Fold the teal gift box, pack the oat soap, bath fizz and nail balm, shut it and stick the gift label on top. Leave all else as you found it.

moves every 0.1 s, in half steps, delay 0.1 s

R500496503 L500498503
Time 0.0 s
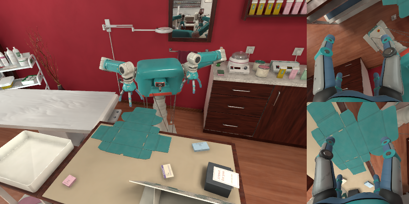C533 R457635471500600499600500510126t500427623i572500623m500572623r428500623e411595526 L562636507499600500400499490126t500573623i573500623m500427623r427500623e619595550

R500492503e495510493 L500492503e503504494
R500478503e491520483 L500478503e504508487
R499462501e492516479 L499462501e502502483
R500448503e499506480 L499448504e501492484
R500440503e506498481 L500442503e497484486
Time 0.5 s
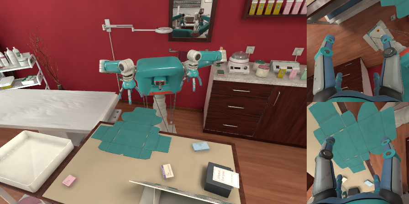C533 R457628472500600499600500510126t500427623i572500623m500572623r428500623e410598522 L562629507499600500400499491126t500573623i573500623m500427623r427500623e620595547

R500446503499500501500e508492486 L500448503e497480489
R500454500e507488490 L500454500e497480492
R500460500500500500500e507488490 L500458500e497480492
R500462503e505488491 L499460501e498482490
R500468503e501480496 L500468503e500484492
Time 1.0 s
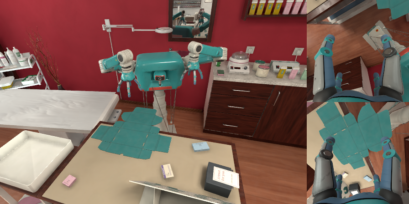C533 R457615472500600499600500510126t500427623i572500623m500572623r428500623e412594519 L562617507499600500400499491126t500573623i573500623m500427623r427500623e619589544

R501482501e500484500 L500482500e501498490
Le501510493
R500498500
hold
L499496504
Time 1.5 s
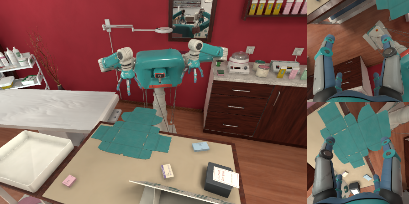C533 R457614471500600499600500510126t500427623i572500623m500572623r428500623e412592519 L562615507500600500400500491126t500573623i573500623m500427623r427500623e619590542

hold
B500500495
B500500483
B500500466
R496496504 L496496504 B500499451
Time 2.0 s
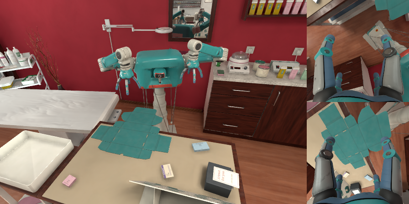C533 R449614475500600499600500503126t500427623i572500623m500572623r428500623e409592524 L556615504499600500400499497126t500573623i573500623m500427623r427500623e616590537

R494498503 L496496502 B500497442
B500495435
L499498499 B500494431
B500491432
B500488439
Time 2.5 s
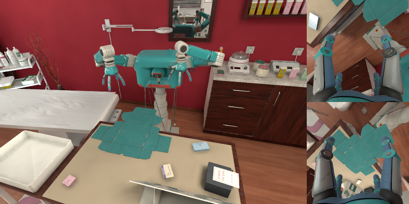C533 R423614491500600499598500481126t500427623i572500623m500572623r428500623e394592549 L534615495500600500402500520126t500573623i573500623m500427623r427500623e598590512

B500485447
B500483460
B499481473
B499480487
R504494504 L506496505 B505479493
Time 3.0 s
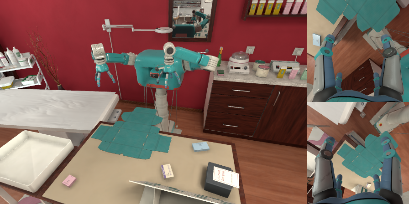C533 R410614502500600499595500468126t500427623i572500623m500572623r428500623e389593563 L519615490500600500406500533126t500573623i573500623m500427623r427500623e586590500

B518478498
B534479513
R499506486 B546480521
B554481523
L501496501 B556482524
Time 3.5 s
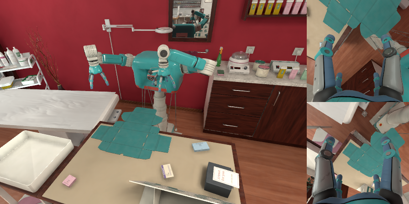C533 R400614487500600499593500464126t500427623i572500623m500572623r428500623e381592550 L509615472500600501407499536126t500573623i573500623m500427623r427500623e575590479

B553483526
B546484526
B533484526
B518484526
hold
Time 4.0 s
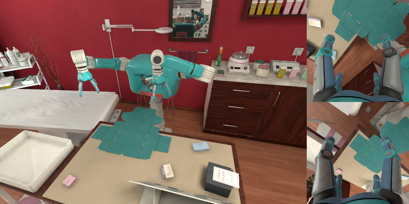C533 R393614467500600499594500466126t500427623i572500623m500572623r428500623e374592531 L503615454500600501406500534126t500573623i573500623m500427623r427500623e570590463

hold
hold
hold
hold
hold
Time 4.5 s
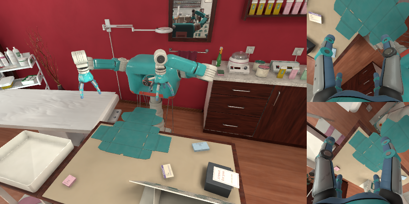C533 R396614465500600499595500468126t500427623i572500623m500572623r428500623e375592527 L506615455500600501405500532126t500573623i573500623m500427623r427500623e573590464

hold
hold
hold
B500500500
R500498500
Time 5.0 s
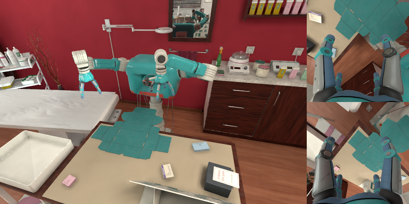C533 R397614465500600499595500469126t500427623i572500623m500572623r428500623e375592527 L507615455500600500405500532126t500573623i573500623m500427623r427500623e573590465

R500500497497500500500
R501504490494498500500
R501510482492498500500
R502514474487498499500
R502516469483496501500
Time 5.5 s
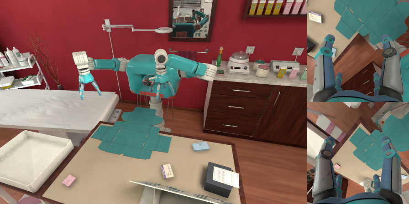C533 R397617460500600491595498470126t500427623i572500623m500572623r428500623e375594526 L507615455500600500405500532126t500573623i573500623m500427623r427500623e573590464

R501516460479496502500
R502518453476494502500
R504522449473492502500e496512499
R503522443470490503500e496512499
R503520440468488503500e493518502
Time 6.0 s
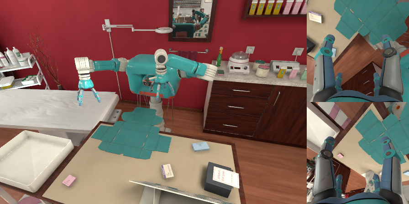C533 R397622445499595468597494478126t500427623i572500623m500572623r428500623e374598526 L507615455500600500405500532126t500573623i573500623m500427623r427500623e573590464

R505520436465486506500
R507516433461484507500
R511512432458480507500
R514508434456478509500e492526503
R520506437454474512500e492526503
